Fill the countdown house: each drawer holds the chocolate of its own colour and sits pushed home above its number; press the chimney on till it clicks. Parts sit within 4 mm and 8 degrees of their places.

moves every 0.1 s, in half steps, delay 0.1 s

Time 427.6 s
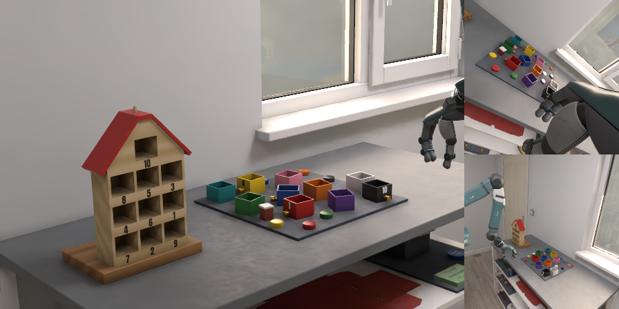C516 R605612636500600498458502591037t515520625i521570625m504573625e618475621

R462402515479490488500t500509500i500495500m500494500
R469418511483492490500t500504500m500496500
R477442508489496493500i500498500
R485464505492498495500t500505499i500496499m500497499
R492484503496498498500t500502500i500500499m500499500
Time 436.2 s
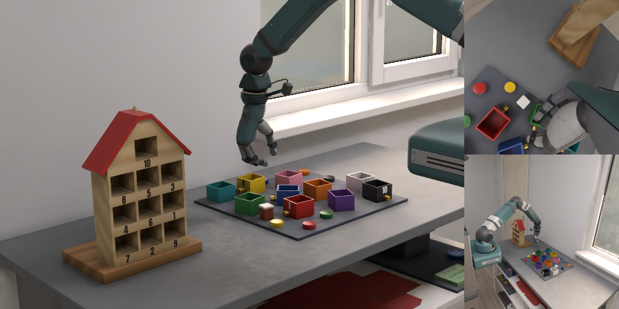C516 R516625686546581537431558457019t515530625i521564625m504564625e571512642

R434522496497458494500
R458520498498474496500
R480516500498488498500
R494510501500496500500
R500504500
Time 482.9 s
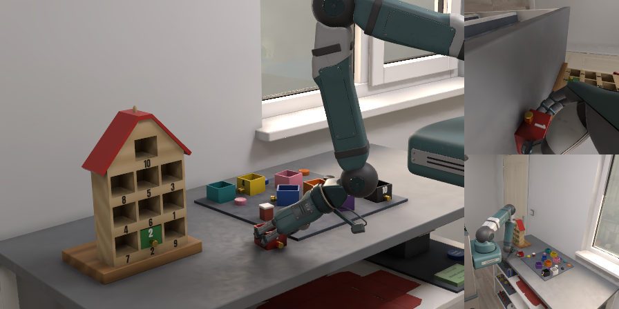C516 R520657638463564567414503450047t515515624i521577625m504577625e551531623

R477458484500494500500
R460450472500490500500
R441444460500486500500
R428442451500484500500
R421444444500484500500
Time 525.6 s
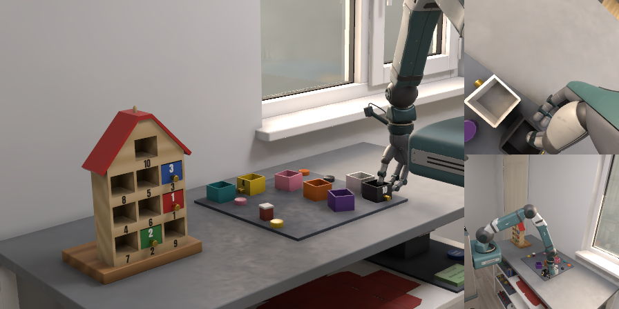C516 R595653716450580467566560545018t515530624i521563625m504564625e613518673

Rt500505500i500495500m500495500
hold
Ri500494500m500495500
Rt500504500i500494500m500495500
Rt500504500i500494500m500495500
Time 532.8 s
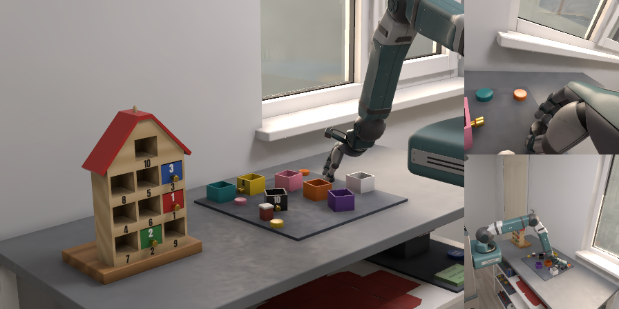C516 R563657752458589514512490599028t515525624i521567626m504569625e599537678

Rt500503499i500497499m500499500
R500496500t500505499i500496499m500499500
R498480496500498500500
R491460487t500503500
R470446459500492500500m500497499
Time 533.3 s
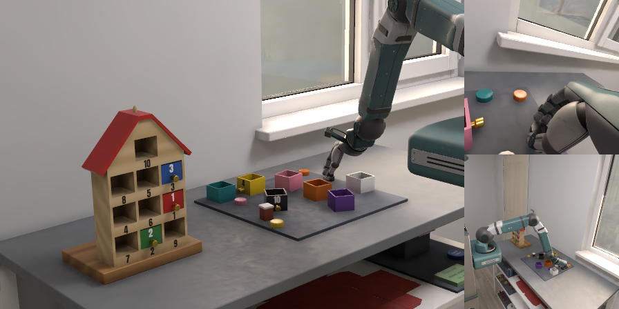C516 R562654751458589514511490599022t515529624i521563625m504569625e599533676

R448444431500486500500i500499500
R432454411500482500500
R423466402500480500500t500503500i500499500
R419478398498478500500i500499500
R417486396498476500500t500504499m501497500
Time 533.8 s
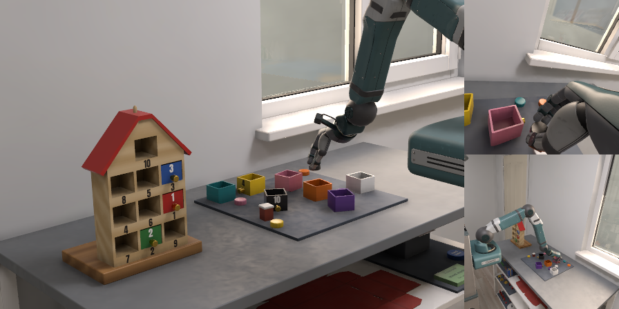C516 R547642730456589508497489599022t515528624i521562625m504568625e591519665

R418494394500476500500i500499500
R419500396500476500500t500503499
R428506409498478500500t500501500
R441510424498482500500m500497499
R461514450500488500500t500501500i500501500
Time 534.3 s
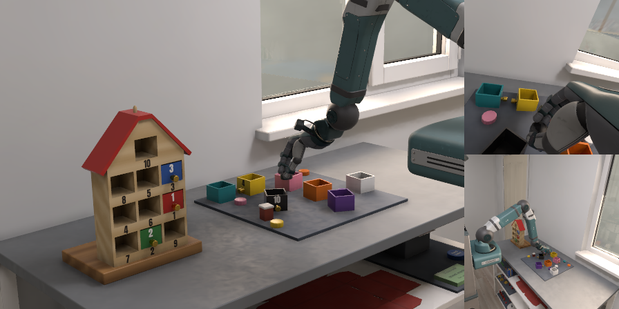C516 R529642706456590499478490597021t515529624i521561625m504568626e581516657

R479514472500494502500t500501500
R489508487
hold
Rt500501500
Rm500499500
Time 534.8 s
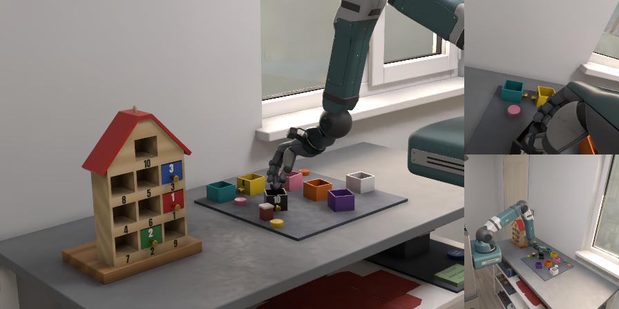C516 R523644699455589497472490596023t515527625i521562625m504568626e577518654

Ri500501501
R498506502
R498512502
R500512502
R500508500t500501500
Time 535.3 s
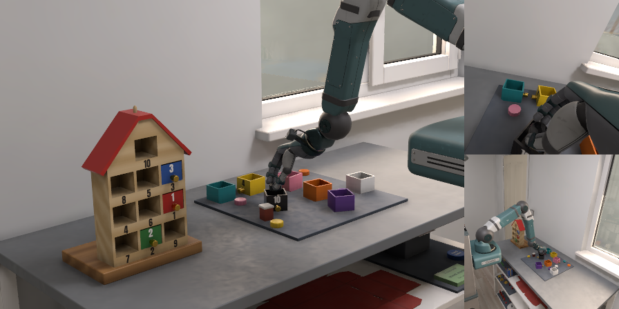C516 R523646699455589496472490596023t515527625i521563626m504568626e576520655

R500506500t500501500m500499500
Rt500499500i500501500m500501500
Rt500497500i500504500m500504500
Rt500494500i500506500m500506500
Rt500494500i500510500
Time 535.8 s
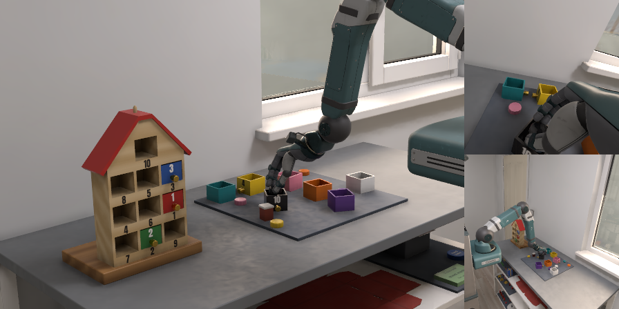C516 R523647699455589496472490596026t515526625i521564626m504569626e576521655

Ri500507500
hold
Rm500500499
Rm500499499
R502498500t500496500i500504500m500504500
R512496497t500489500i500511500m500511500
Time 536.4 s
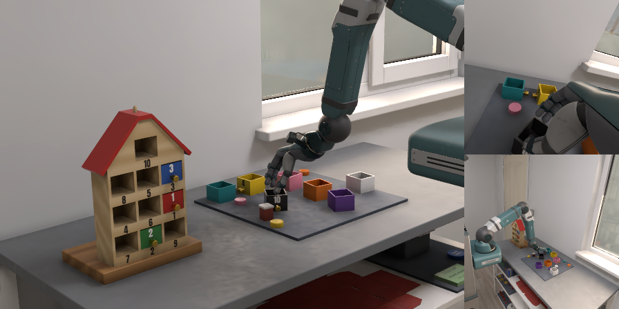C516 R523647699455589496472490596040t515519625i521574626m504574625e576520655

R522494496500502500500
R522496496
R516496498500502500500
R508498499
hold
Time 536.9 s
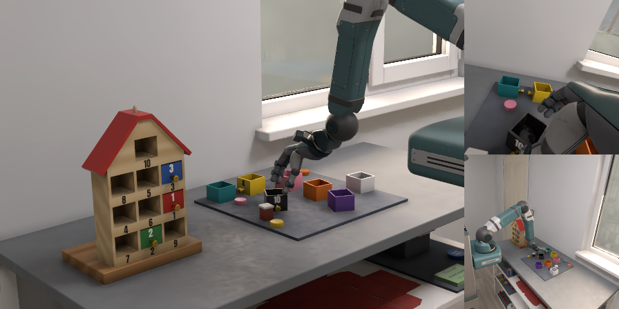C516 R528646698455589497474490596060t515509625i521584626m504585625e578518655

hold
R500482500502496498500
R498458498505492494500
R496434496511484489500
R496416496518478484500
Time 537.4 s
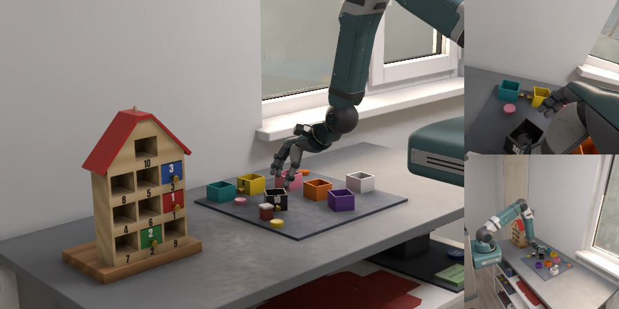C516 R527638698459591499468487594060t515509625i521584626m504585625e581511652

R494406495522472480500
R493408493524470476500
R493414491527466474500
R491422491529462473500
R489438491533460471500
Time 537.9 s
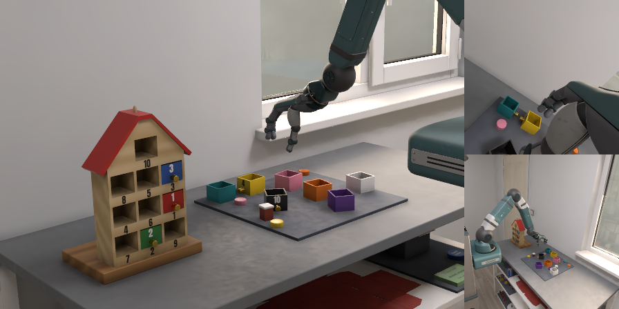C516 R527614697479597513437476574060t515509625i521584626m504585625e591495639

R491458489535458469500
R491484489535456469500
R491508489535456469500
R493534489537458469500
R495556489537458471500
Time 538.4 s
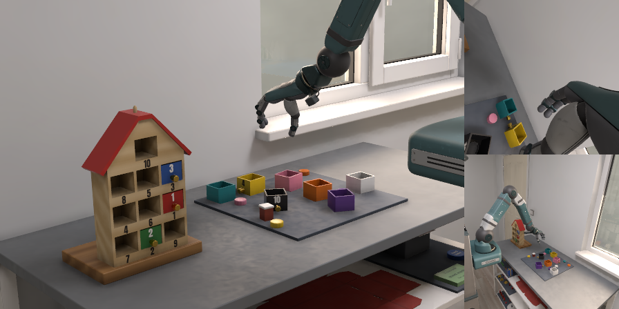C516 R525612695496591541408481534060t515509625i521584626m504585625e590493636

R495572489533462473500
R495584489530466477500
R497592492528468479500
R497596492526472480500
R497596494521478486500
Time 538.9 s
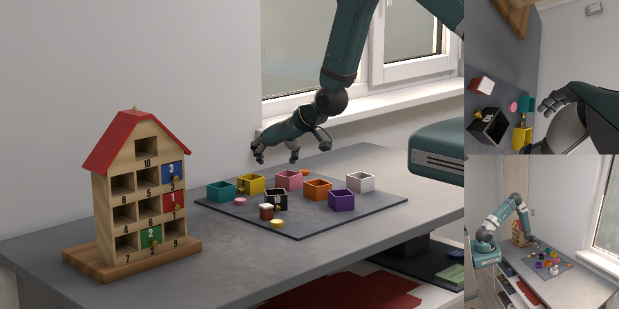C516 R524631694499578563400496503060t515509625i521584626m504585625e579505642

R499596494517482490500
R500584496511490493500
R500568498504496496500
R500546498
R500528498t500504500i500496500m500495500
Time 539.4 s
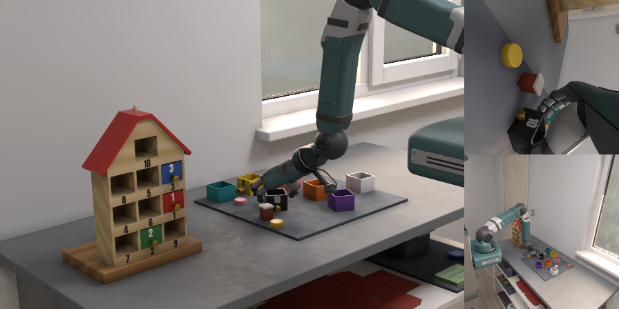C516 R524653694497571571400504492060t515509625i521584626m504585625e569525650

R498512498
R500504498m500495500
Rt500504500i500495500m500495500
R500500500500500500500i500495500m500495500
Rt500504500i500495500m500498500
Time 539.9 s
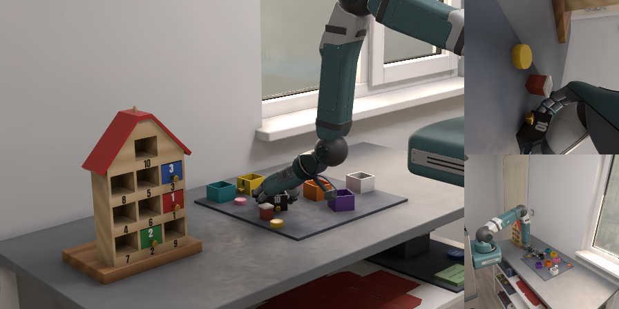C516 R524656694497571571400504492049t515513625i521578626m504577626e567528651

Rt500502499i500498499
Rt500508499i500496499m500498499
Rt501513498i500493499m500496499
Rt501514498i500492499
Rt501514498i500490499m500495499
Rm500494499
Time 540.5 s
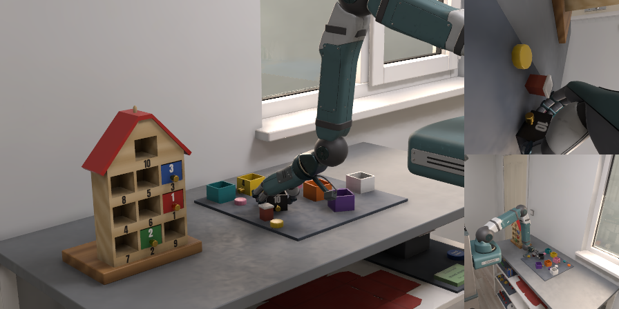C516 R524656694497571571400504492047t515515624i521577625m504577625e567528651

hold
hold
R498486496
R497472490500498500500
R491456473500494500500
R480444452500490500500
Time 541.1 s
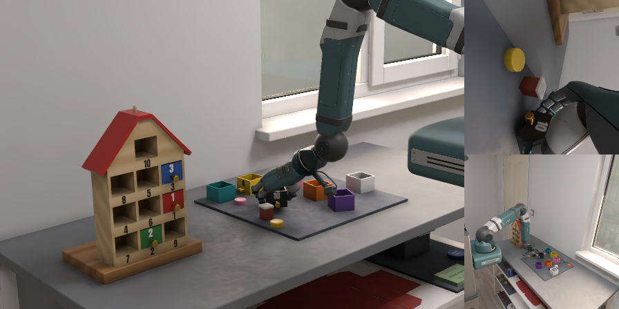C516 R523650691495571570401504489047t515515624i521577626m504577625e568523648

R470438431500484500500
R466436416500480500500
R462438410500480500500
R461440406500478500500
R459444404500478500500
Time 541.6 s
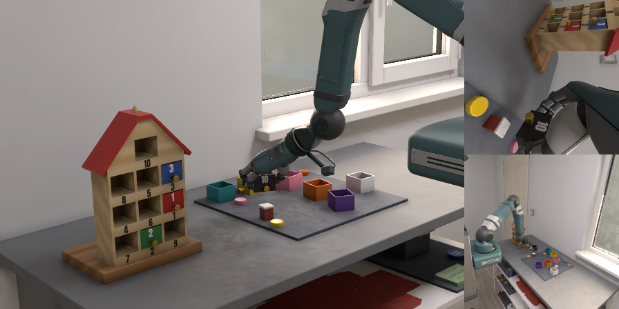C516 R514634669483571569404504472047t515515624i521577626m504577625e570507632

R459444402500476500500
R457446402500476500500
R455446401500476500500
R455448403500478500500
R453448401498478502500
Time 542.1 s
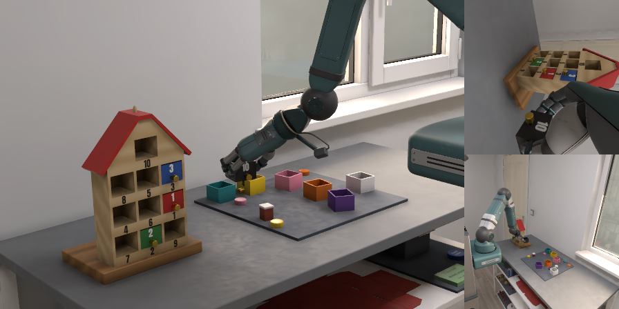C516 R502619643469570564412504452047t515515624i521577626m504577625e575497616

R449450401498478502500
R445452402500478500500
R441454404500478500500
R437458406500480500500
R430464409500482500500
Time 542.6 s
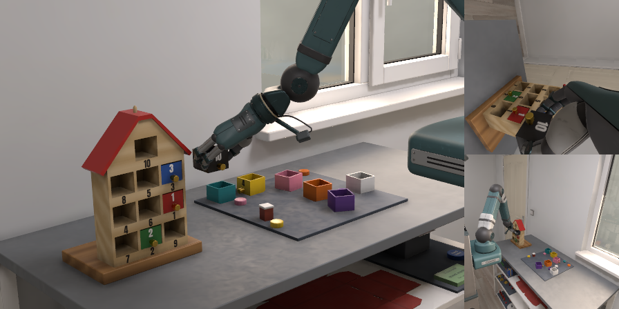C516 R488607620458570557422504437047t515515624i521577626m504577625e578492607

R424468416500484502500
R424472435500488502500
R432478455500492500500
R454488482
R474494502
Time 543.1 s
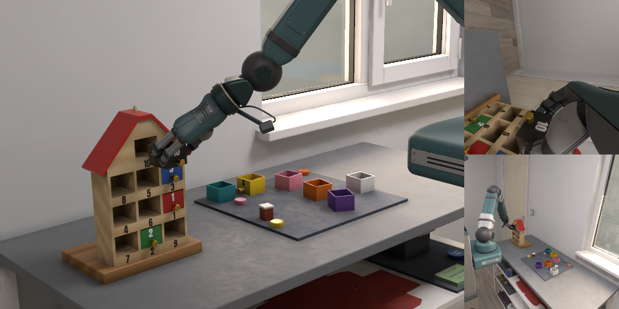C516 R469600604451570552430504429047t515515624i521577626m504577625e574495600

R489498505498502502500
hold
hold
R500498500
R496498504498502500500
R491496505496504498500
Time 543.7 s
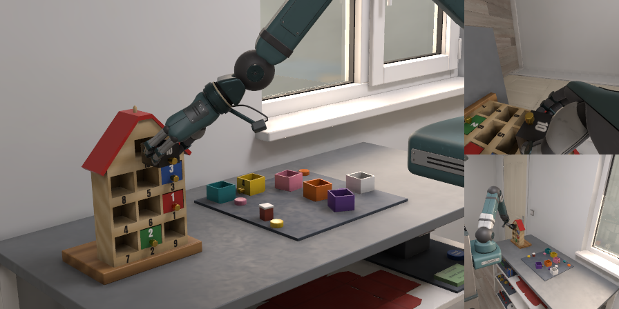C516 R466599604452571552429503429047t515515624i521577626m504577625e572497600

R489496505496504496500
R491498507496504498500
R493500507
R491500509
R491500509502500500500
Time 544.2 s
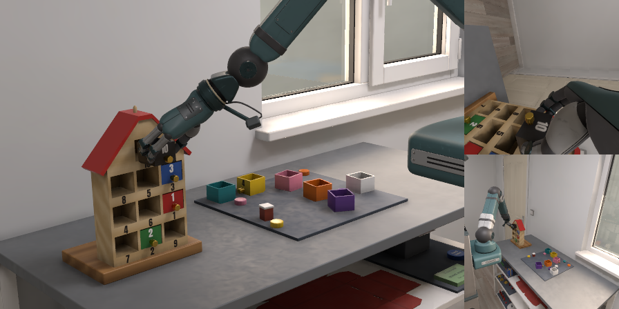C516 R464599606455573551427503432047t515515624i521577626m504577625e571498601

R493500509
R493500507
R493498507500502502500
R493498509
R493500509
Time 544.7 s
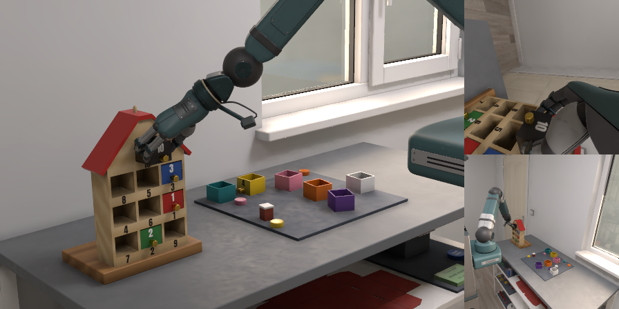C516 R462599608455572552426503432047t515515624i521577626m504577625e570499602

R491500507
R493500507
R493500509500500500500
R493500509
R493500509500500500500
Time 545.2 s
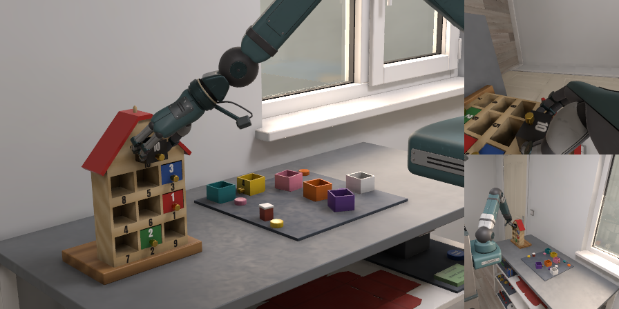C516 R459599611455572553426503433047t515514624i521577626m504577625e569500603

R495500506
hold
R500500502500500502500
hold
R500500500500500500500
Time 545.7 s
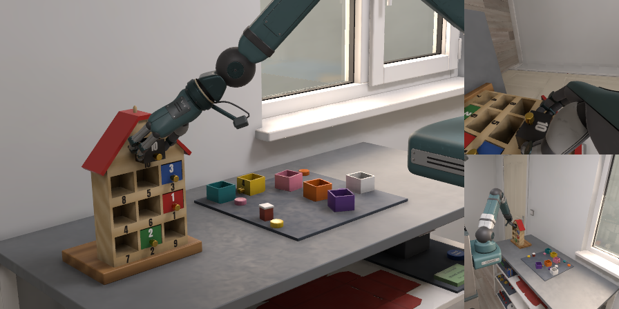C516 R459599611455572553426503433047t515514624i521577626m504577625e568500603

hold
hold
R504502500506496505500
R506504499511492509500
R506504499511492511500
R504504498509494511500t500511499i499493499m500496499
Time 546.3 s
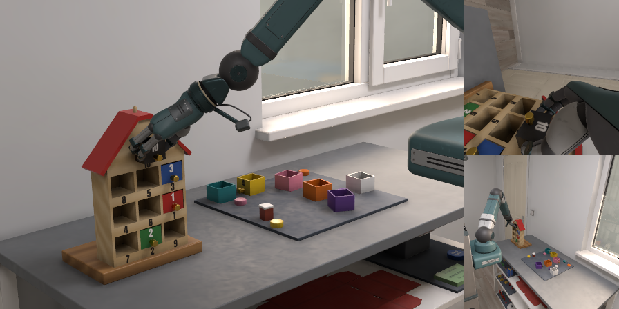C516 R459600611450567555428503431047t515514624i521577626m504576625e568500603

R502504498505496507500t500504500i500497500m500498500
Rt500499500i500501500m500501500
R500500500t500497500i500503500m500503500
Rt500496500i500505500m500505500
Rt500496500i500506500m500506500
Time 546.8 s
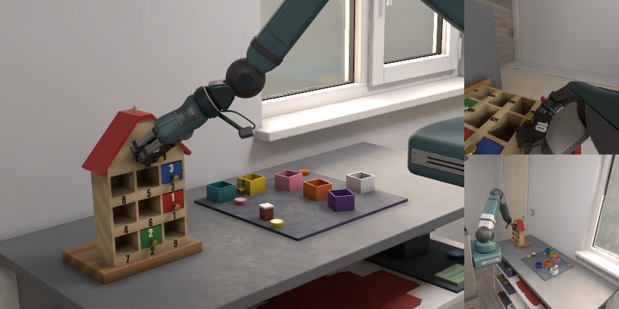C516 R459600611446563556430503429052t515512624i521579626m504579626e568501603

Rt500499500i500504500m500504500
hold
R502500498
R509500491500498500500
R520500480500496500500
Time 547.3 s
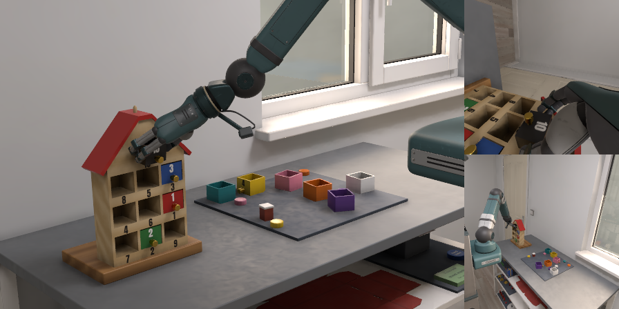C516 R460600611446563556430503429059t515510624i521583626m504583626e568500602

R531498473494500499500
R537498471486504501500
R534500485476512500500
R524498504468520499500
R508498517474520500500
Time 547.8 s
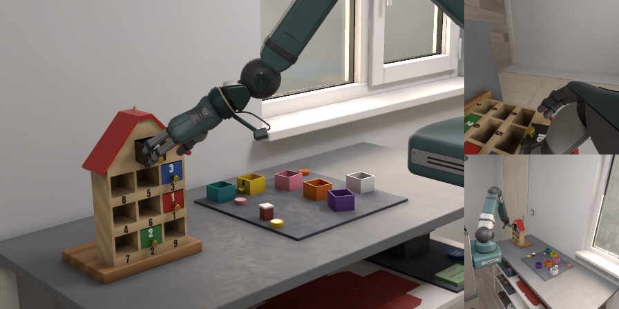C516 R468600605449570550426494433059t515510624i521583626m504583626e573496601

R496500522484514500500
R490500519494508499500
R489500515
R482500522500504500500
R475500530500504500500
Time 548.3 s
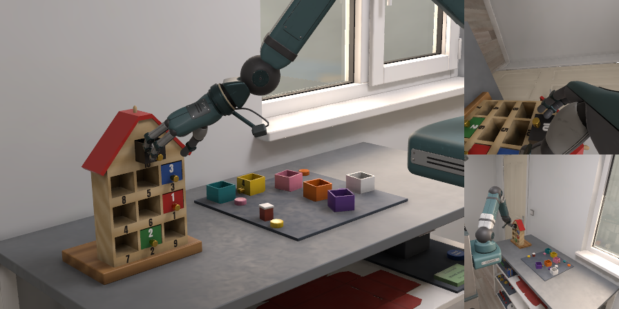C516 R466600610454575547420487442059t515510624i521583626m504583626e571497603

R477500526500504500500
R484498517
R493498509
R500500504
R500500502500500500500
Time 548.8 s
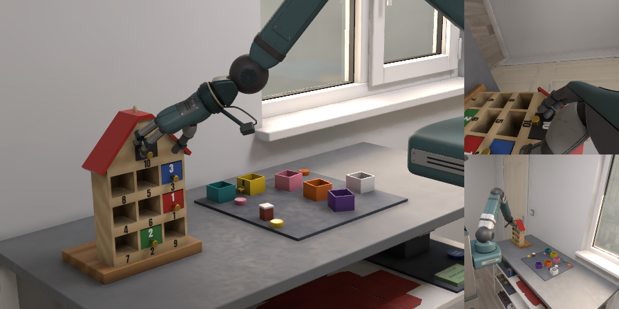C516 R462600615455575549418487444059t515510624i521583626m504583625e570499605

hold
R502500500t500506500i500496500m500495500
R516502496494502499500t500513500i500488500m500488500
R535502493488508497500m500488500
R555500511473522493500t500511500i500487500m500488500
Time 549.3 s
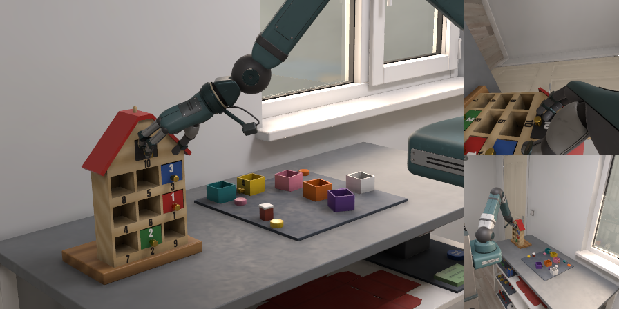C516 R466601614457577546417486447040t515520624i521574626m504575626e571497604

R573504537457538490500t500510500i500494500m500500499
R575506555451548489500t500504500i500493500
R572506565449554489500t500503500m500506500
R570508571449558489500t500500499i500497499m500497500
R569508573451560491500t500505499i500496499m500494500
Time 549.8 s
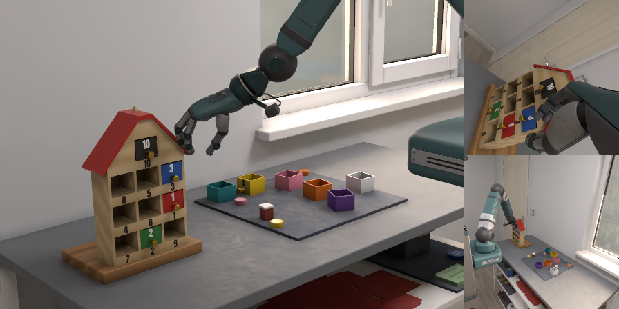C516 R486603627480596520402480496026t515528624i521564626m504574625e581491610

R569508575452562493500t500502500i500499500m500491500
R567508577452564495500m500495500
R567512577454566496500i500501500m500495500
R567512577456566496500t500503499i500498499m500500499
R569514577458568498500t499500500i500501500m500498500
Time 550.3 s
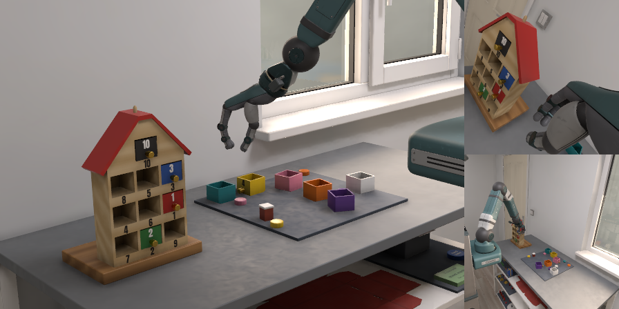C516 R502605642486598489416494553019t515530624i521563625m504565625e587488616

R569514577462568500500t500499500
R569516575464568503500t500499501
R569518573464570503500
R571520573466570503500
R572522571468570503500
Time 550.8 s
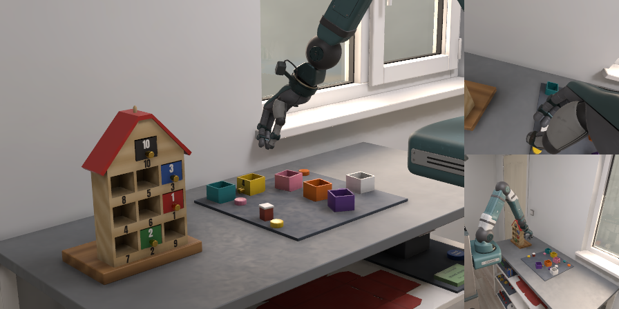C516 R521610661467588467471524593019t515530625i521564625m504564625e594487624

R572524569468570503500
R572526569470572503500
R570526567472572503500
R570526565474570504500
R570528563476570504500
